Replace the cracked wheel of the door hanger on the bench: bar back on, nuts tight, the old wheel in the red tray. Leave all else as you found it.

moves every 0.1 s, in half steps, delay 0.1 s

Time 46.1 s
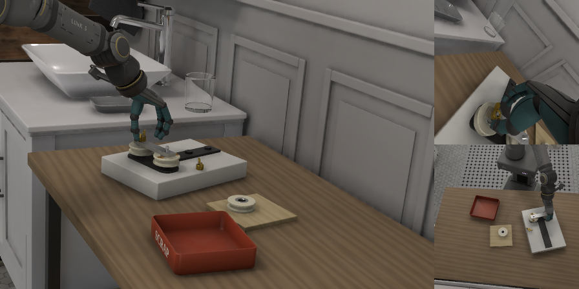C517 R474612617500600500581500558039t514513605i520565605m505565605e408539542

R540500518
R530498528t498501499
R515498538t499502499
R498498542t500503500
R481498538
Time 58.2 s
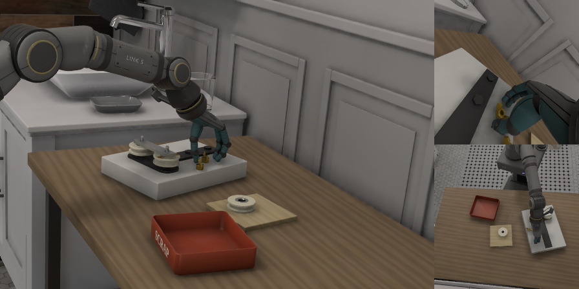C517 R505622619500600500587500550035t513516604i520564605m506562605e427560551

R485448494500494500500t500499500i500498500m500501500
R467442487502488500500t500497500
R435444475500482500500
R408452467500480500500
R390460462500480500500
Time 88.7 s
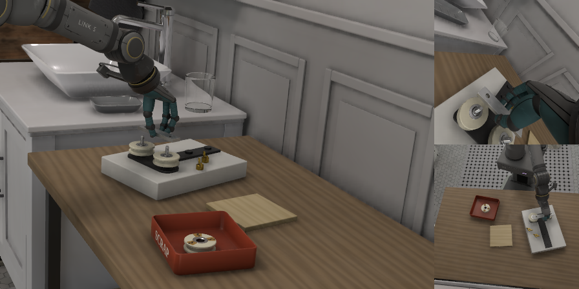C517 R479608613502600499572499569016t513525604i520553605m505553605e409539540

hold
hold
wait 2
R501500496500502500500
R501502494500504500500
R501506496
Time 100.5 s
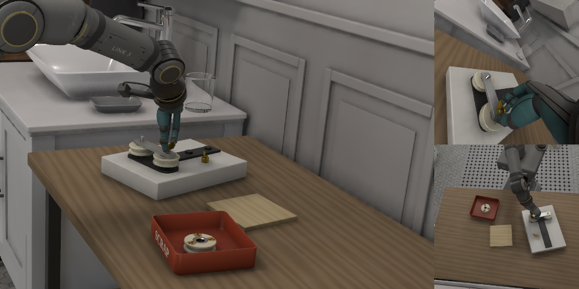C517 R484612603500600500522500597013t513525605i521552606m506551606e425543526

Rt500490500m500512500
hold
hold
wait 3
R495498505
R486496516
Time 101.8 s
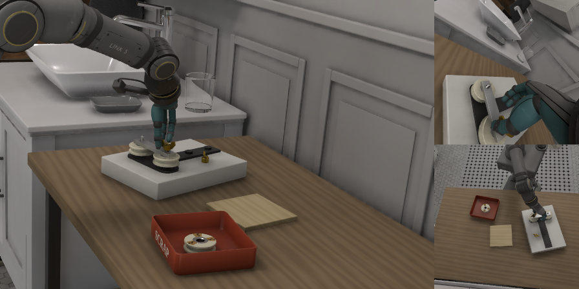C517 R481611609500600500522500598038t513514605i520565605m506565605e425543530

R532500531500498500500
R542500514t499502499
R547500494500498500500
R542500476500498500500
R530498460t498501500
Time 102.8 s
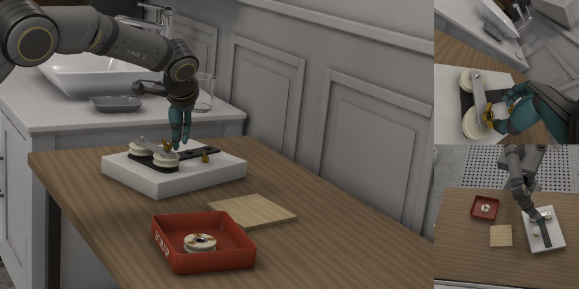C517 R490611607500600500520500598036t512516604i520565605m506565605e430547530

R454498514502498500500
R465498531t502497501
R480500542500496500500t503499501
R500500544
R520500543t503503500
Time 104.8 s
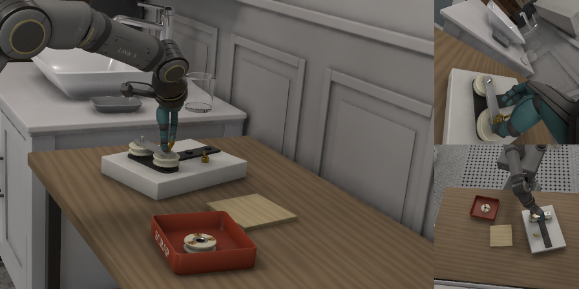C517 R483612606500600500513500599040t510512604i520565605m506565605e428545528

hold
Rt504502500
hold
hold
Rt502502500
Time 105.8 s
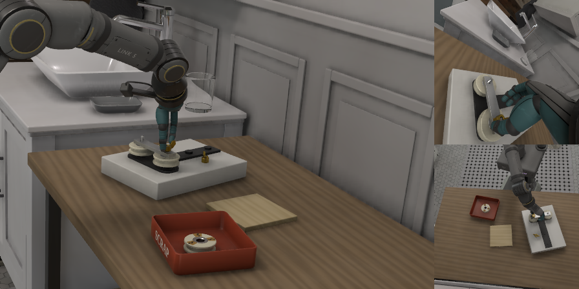C517 R483612606500600500513500599039t513513605i520565605m506565605e428545528

R496500546
R518500543500504500500t501503500
R538500532
R549500509500504500500t499503500
R552500487t498502499
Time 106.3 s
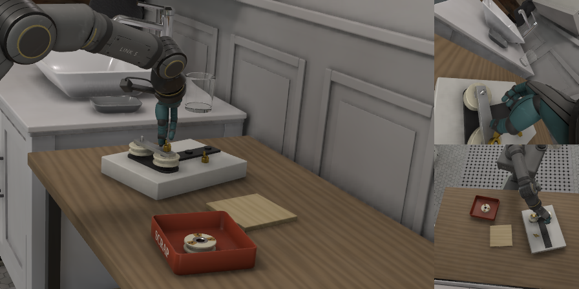C517 R483612615500600500515500599037t516515605i520565605m506565605e429549534

R539500463t497500499
R523500449502502500500t496498500
R497500447502504500500
R474500452t497496500
R455498474500504500500
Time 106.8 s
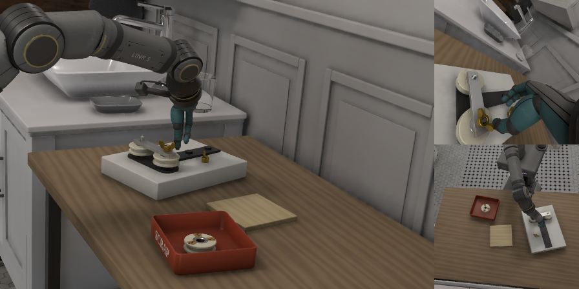C517 R491612610500600500517500599035t513517604i520565605m506565605e432550531

R446498494t500496500
R451500519
R464500539500502500500t502498501
R489500551500504500500t503499501
R513500552t504501500
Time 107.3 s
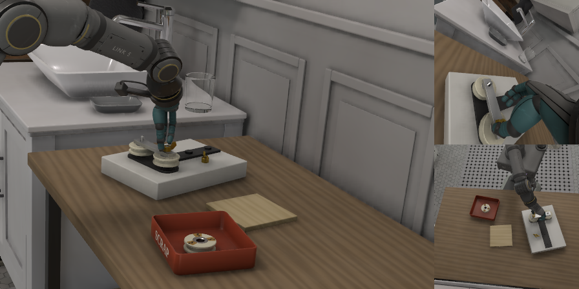C517 R482612607500600500519500598040t509512604i520565605m506565605e426544529

R537500538500504500500t503503500
R552500517t502504500
R554500491500504500500t500504500
R547498470
R527498453500504500500t498502500
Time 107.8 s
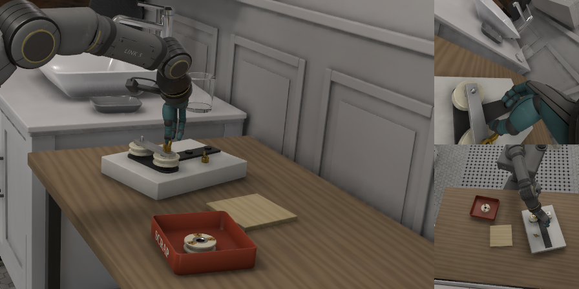C517 R488612615500600500522500598039t515513605i520565605m506565605e430550535

R506498444
R481500451500504500500t497500499
R463500464
R458500484t498497500
R462500499
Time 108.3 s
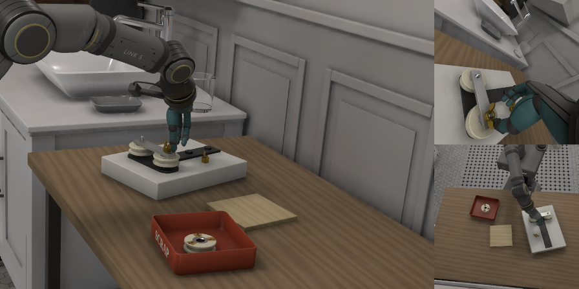C517 R488612606500600500525500597035t512517604i520565605m506565605e428546529

R476496501502488500500t501497500
R489494492502474500500t502498500
R496492483502460500500t503499500
R499494482500456500500
R500496488500466500500t501501500
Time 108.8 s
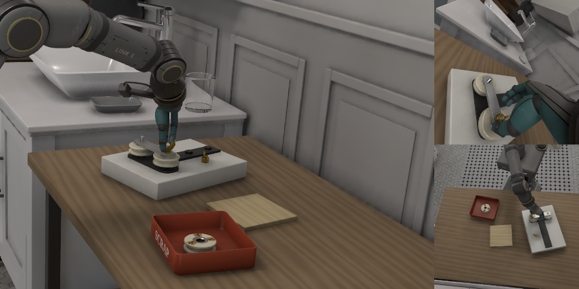C517 R483612605500600500513500599039t512513604i520565605m506565605e428544526

R501498492500480500500
hold
hold
hold
Rt500504500i500496500m500495500
Rt500510500i500491500m500490500
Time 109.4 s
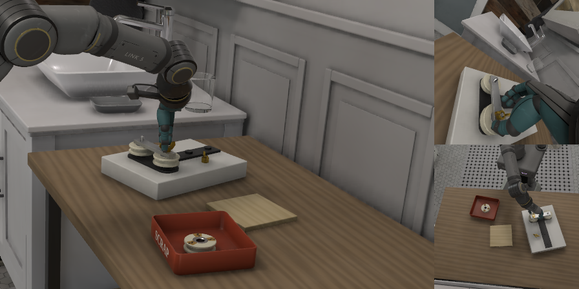C517 R483611603500600500497500600038t512514604i520565605m506565605e431547525

Rt500503500i499499500m500499500
Rt500499500i499500500m500499500
Rt500502500i500497500m500496500
Ri500496500m500495500
Ri500496500m500495500
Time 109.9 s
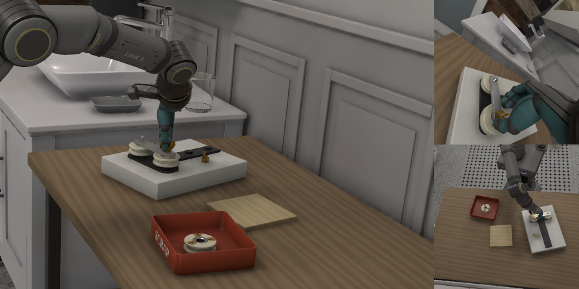C517 R483611603500600500498500600029t512518604i520560605m506559605e431547525

Rt500504500i500497500
Rt500505499m500497499
Rt500500501i500500501m500499500
Rt500501500i500499500m500499500
Rt501507499i500496499m500497499
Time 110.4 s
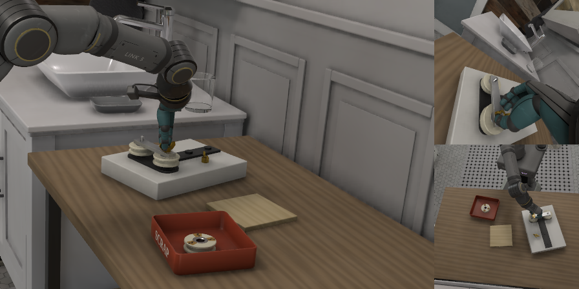C517 R483611603500600500498500600019t513523604i520556606m506553605e431547525

R500498500500510500500t500501500i500499500m500501500
R500498500500530500500
R498498502500554500500
R498500502500574500500t500499500
R500500502498584500500
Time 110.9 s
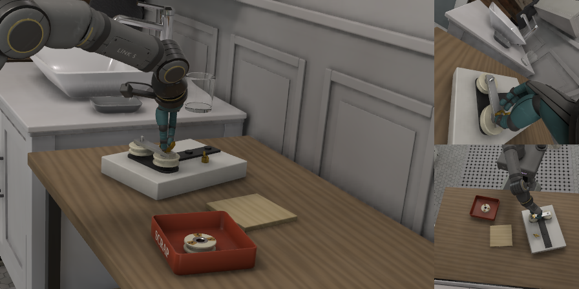C517 R483611603500600500517500599018t512524605i520555606m506554605e428544526

R499500504498588500500
R501498504500588500500t502501500
R499498504500590498500t503502500
R502498502500590498500
R502496502500590498500
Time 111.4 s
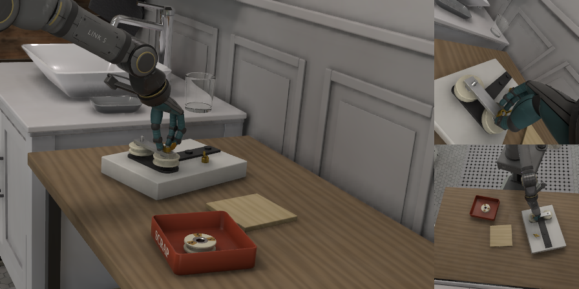C517 R483612604499600499568501574019t511523605i520555606m506554605e414538533

R504496503500590498500t504502500
R506496503500590498500e454522572
R506496503500590498500t505502500
R504496503498590498500
R504496503498590498500
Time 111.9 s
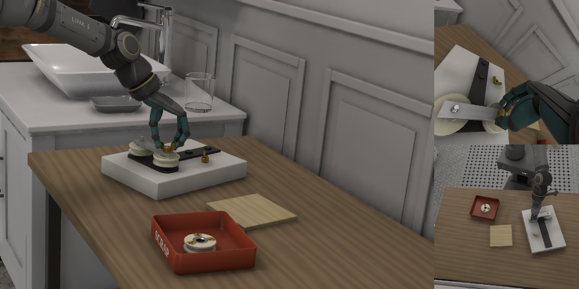C517 R484612604499600500598501518019t510523605i520555606m506555605e404540546

R504498503498590498500t507504500
R504498501498584498500t508504499m499498499
R502498500500566498500t510505499
R502498500500548500500t511505499m498497499
R500498498500536500500t513505499m498496499
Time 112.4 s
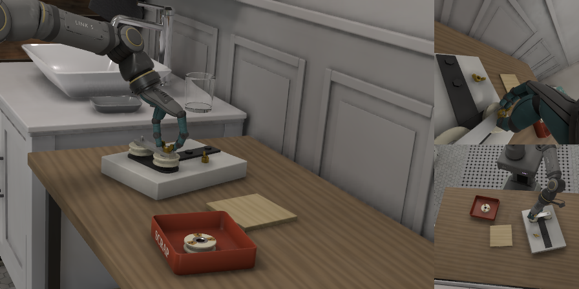C517 R485612604500600500590500455020t507523604i520555606m506557606e404551559

R500498498500494500500t514505499m498495499
Rt515505499m498494498
Rt516506499
Rt516506499m499494498
hold
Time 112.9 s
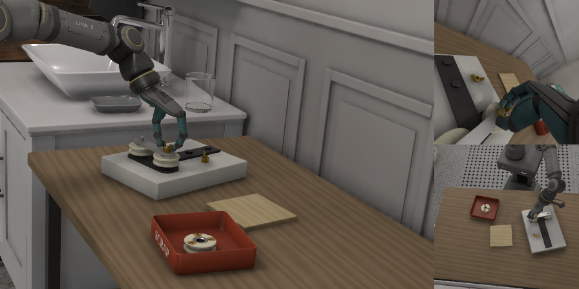C517 R485612604500600500590500456020t509523604i520555606m505557606e404551559

R500500498500500500500t516507498m499493498
Rt516507498
Rt517507498
Rt517508498m499493497
R502498500500498500500t517506498i500502500m498495497
R502498500500466502500t517501498i500506500m498499498
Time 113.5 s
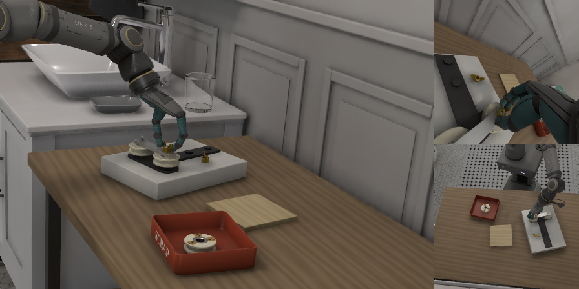C517 R485612604501600500590500457020t511523605i520555606m506556606e404551559

R502496500500430502500t517500498m498500498
R502482500500428500500m499501498
R503466505500450500500t514500498m499502499
R520460515500470500500t504501499m500503501
R539466526500470500500t491497502m501504502
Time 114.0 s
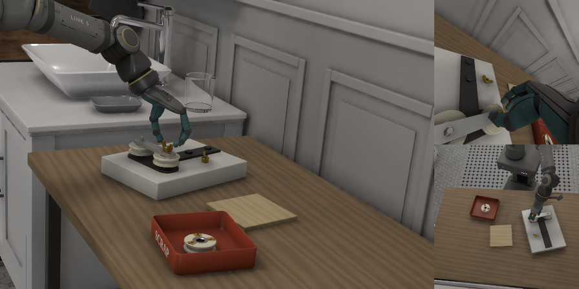C517 R485609604500600500600500491024t527521603i520560606m504557603e402543552

R557488538500466500500t486497502
R569510544500462500500
R570528546502460500500t493499500
R568538546502460500500
R557540538502460500500
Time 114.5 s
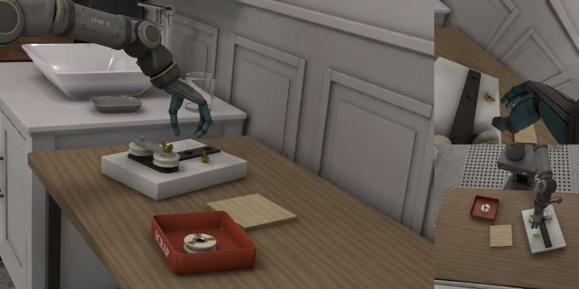C517 R496607612500600499599500516029t514519605i520561606m505561605e413549553

R546534531502460500500
R528522516502470500500
hold
hold
hold
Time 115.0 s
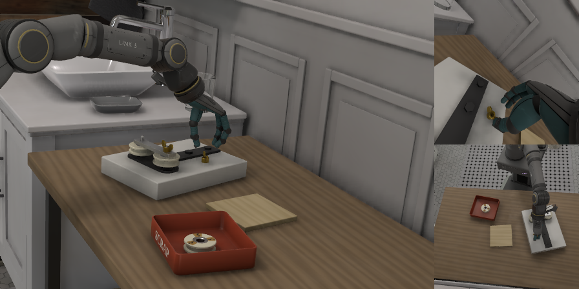C517 R504614618500600500592500539030t513518604i520561606m505561605e423558553

hold
R502518500500504500500
R502538500500508500500
R502548500
R500542500
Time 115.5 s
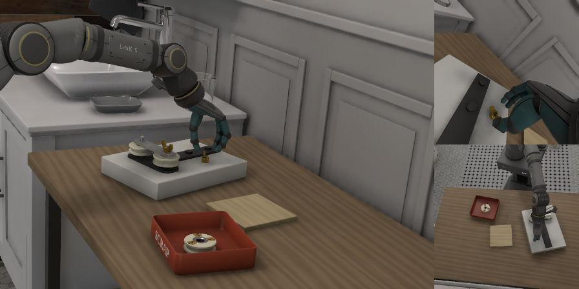C517 R504618618499600500593501537030t513518604i520561606m505561605e423559554

R500524498
R500512498
hold
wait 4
R503498496
hold
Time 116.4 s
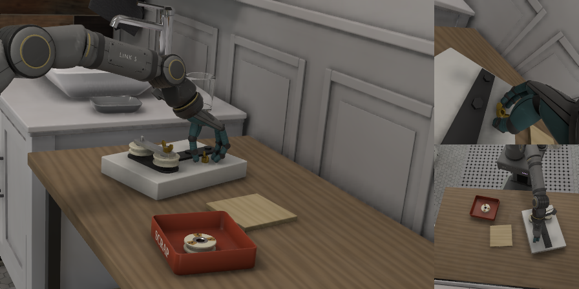C517 R504622619500600500593500537030t513518604i520561606m505561605e423561555

hold
R500498498
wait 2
Rt500505500i500494500m500495500
hold
Rt500505500i500494500m500495500
Rt500504500i500494500m500495500
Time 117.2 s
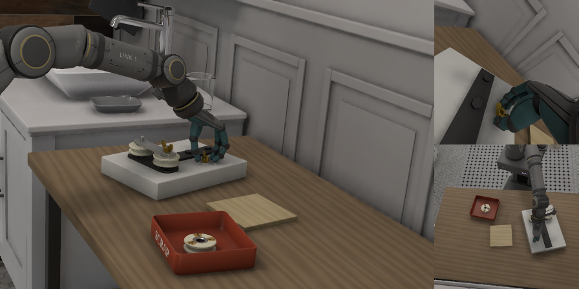C517 R505622619500600500593500536021t513522604i520556606m505557605e423561555

Rt500504500i500494500m500495500
Rt500504500i500494500m500495500
Rt500504500i500493500m500495500
Rt499500500i500498499m501495500
Rt500499500m501495500
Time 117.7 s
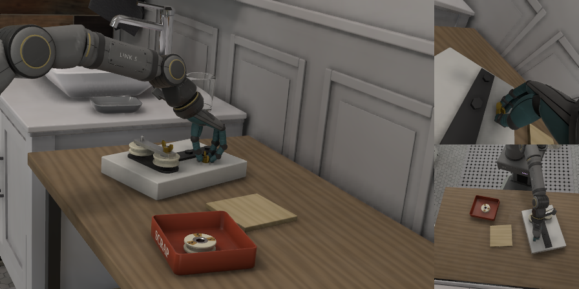C517 R505622619500600500593500536011t513526605i520549606m505550605e423561555

Rt500502500i499498499m500499500
Rt501508498i499494499m500499499
Rt501513497i499493499m499498498
R500492498500498500500m500497498
R498478498500492500500i499493498m500496498
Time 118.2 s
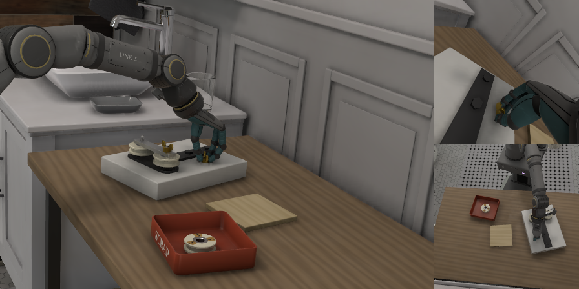C517 R505622619500600500593500537008t513527605i521547606m505548605e423561555

R490466497500482500500
R478462497500470500500
R468466498500460500500
R460474496500456500500m499495498
R458478496502456500500t502511497
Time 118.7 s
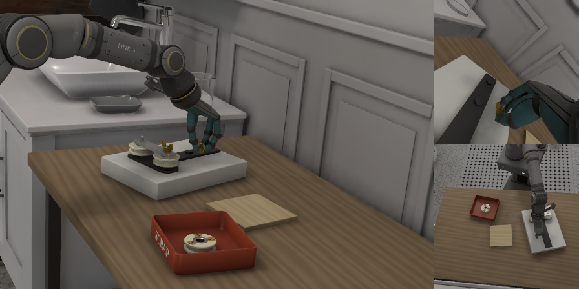C517 R501616618500600500585500553008t512527605i521547606m506548605e423556551

R456482496502456500500
R454482496500456502500i497493497
R454484496500456500500
R454482496500456500500t502512496i498492497
R454484496502456500500t502513496
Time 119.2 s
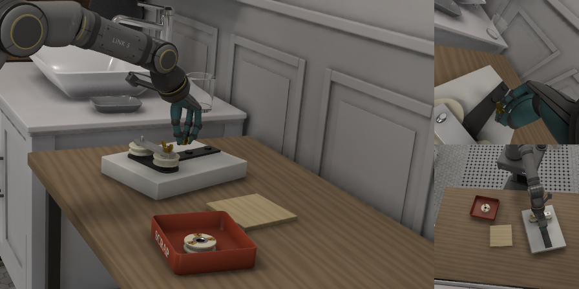C517 R492613618500600500566500575008t513527605i520547606m505547605e423548543

R454484496500456502500i498492497
R454484496500456502500m500495498
R454486496500456502500
R454486496500456500500
R454488496502456500500
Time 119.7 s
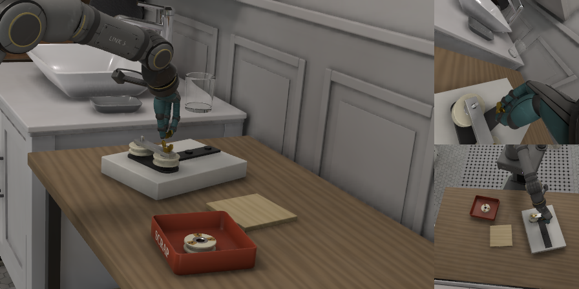C517 R481609617500600500536500593007t513527605i520547606m505547605e424545536

R454490496500456500500
R456492496500456502500
R458494496500456502500
R468496498500464502500
R480498497
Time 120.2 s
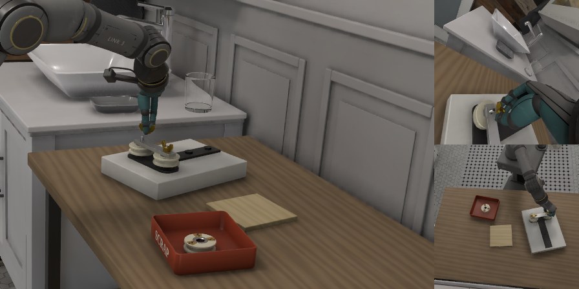C517 R473608617500600500508500600007t513527605i520547606m505547605e425544531

R492498497500490500500
hold
hold
hold
R502502500
R502506502
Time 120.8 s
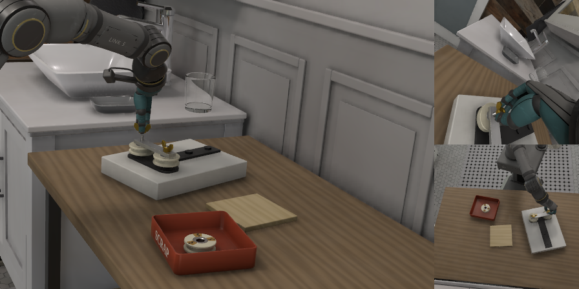C517 R470608617500600500497500600007t513527605i520547606m505547605e426544531

R502508502
R502508502
R502506500
R500506498
R500506498
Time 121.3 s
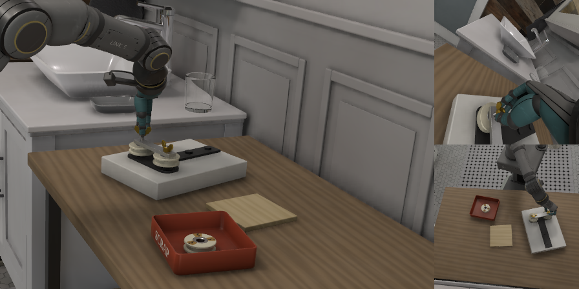C517 R471609617500600500497500600007t513527605i520547606m505547605e427545531

R500506498
R500508498
R500508498
R500506498t501513495
hold
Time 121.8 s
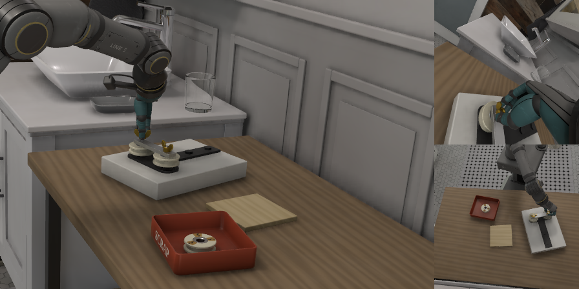C517 R470611617500600500497500600007t513527605i520547606m505547605e427546531

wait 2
Rt501510497i499494498m500496498
Rt500503499i500498499m500499499
Rt500499500i500501500m500501500
R500500498t500499500i499501500m500502500
Rt500498500i499502500m500502500
Rt500498500i500502500m500503500
Rt500494500i500507500m500507500
Rt500490500i500515499m500512500
Rt500489500i499515499m500513500
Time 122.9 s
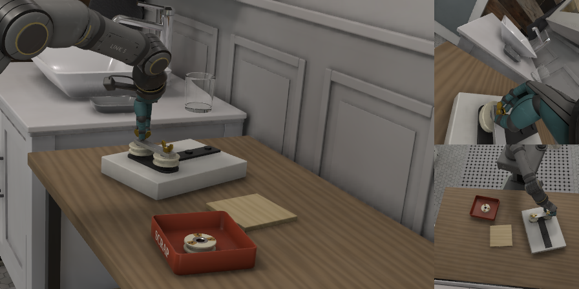C517 R470612617500600500497500600014t513524604i520550606m505551605e427546531

Rt500494500i500510499
hold
hold
R500498500
R491498507i500499500
R482496516
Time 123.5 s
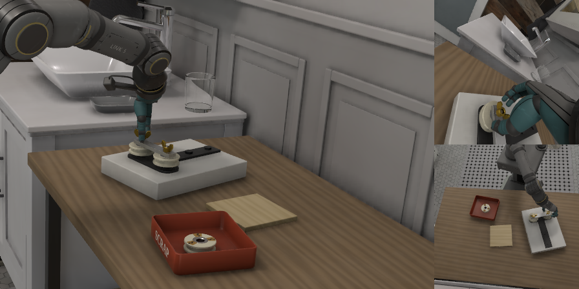C517 R470612617500600500497500600038t512514604i520565605m505565605e427546531

R474496529500502500500
R474496539
R485498546500504500500
R500500546500504500500
R519500541
